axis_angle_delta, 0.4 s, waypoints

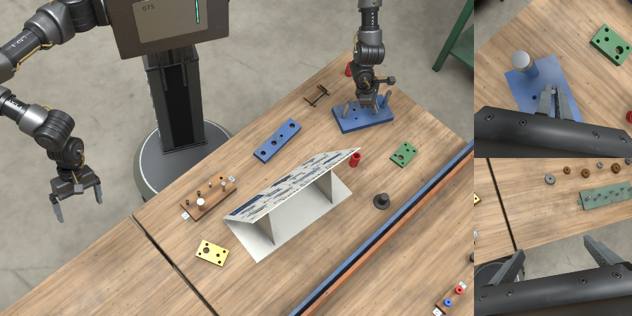R 559 -393 272, 40 -11 -91, 35 -90 26, 110. L 358 665 56, 24 36 -90, 83 -56 0, 8. Base. Camera 1265 -148 1679, -46 14 -88, 28 96 1

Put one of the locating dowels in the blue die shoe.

right position: 0.1 0.1 0.0; rotation: -0.82 0.58 0.00 0.1
left position: 0.1 0.1 -0.3; rotation: -0.64 0.74 -0.20 0.5; gripper: 0.0
